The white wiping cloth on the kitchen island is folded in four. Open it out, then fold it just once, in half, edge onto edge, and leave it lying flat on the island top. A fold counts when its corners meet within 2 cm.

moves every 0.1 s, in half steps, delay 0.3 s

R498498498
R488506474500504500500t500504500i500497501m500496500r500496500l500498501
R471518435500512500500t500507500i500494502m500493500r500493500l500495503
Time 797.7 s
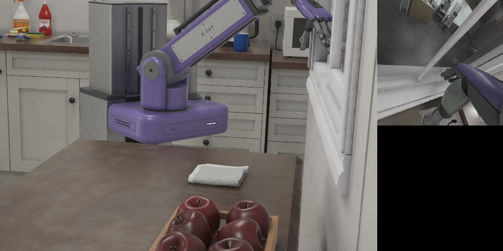C513 R587541681500600500561500421093t515490622i521603619m504605623r487605619l472601598e549506709

R457526405500516500500t500510500i500491503m500490500r500490500l500493504
R449528397500518502500t500510500i500490503m500489500r500490500l500493503
R446528401498518502500t500511500i500490502m500489500r500490500l501493503
R440528403498520502500t500511500i500490501m500489500r500490500l501493503
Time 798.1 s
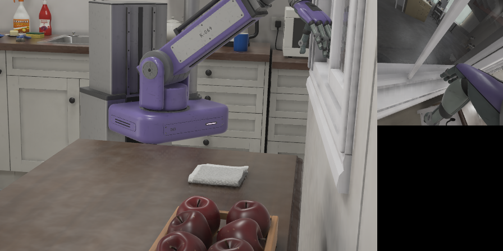C513 R583544670500600500555500417086t515497622i521597621m504598623r488598620l472597601e547509701

R434528406498520502500t500510500i500489501m500490500r500489500l500494502
R431528411498518502500t500507500i500489500m500490500r500489500l500493502
R434528414498518502500t500505500i500489500m500489500r500489500l500492502
R436528412498518502500t500505500i500492500m500495500r500495500l500493502
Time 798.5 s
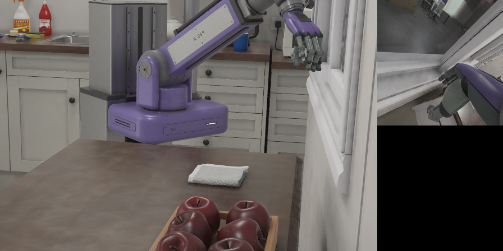C513 R571550650498600501544502410058t515511622i521584623m504584623r488585620l472588605e541513687

R437528409497518503500t500506500i500497500m500495500r500495500l500493502
R439528407497518503500t500507500i500497500m500496500r500496500l500493501
R440528404498520502500t500501499i500495499m500498499l500496501
R443528406498520502500t501517495i499487498m500492498l500497500
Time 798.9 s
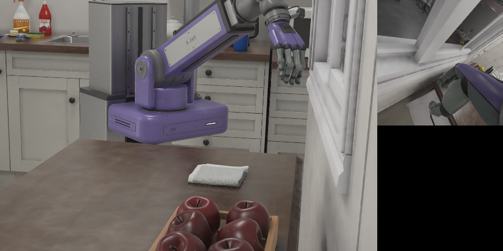C513 R559556632497600501533502406041t515518622i521573623m504575623r488575620l472579607e534517674

R443528406498518500500t500501500i500501500m500499500
R443528406498518500500t500503500i500501500
R443528406498518502500t499495502i500506501
R443528406497520503500
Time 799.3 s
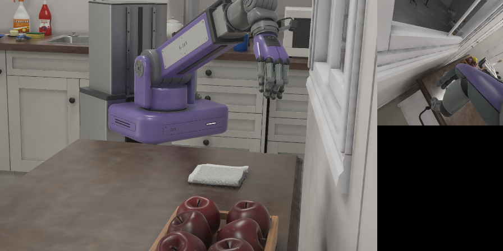C513 R547562613497600501520502402023t516529620i521565622m504568622r488572620l472573608e528522659

R443526406497520503500
R443528406498518502500
R443528406498518502500
R443528406498518502500
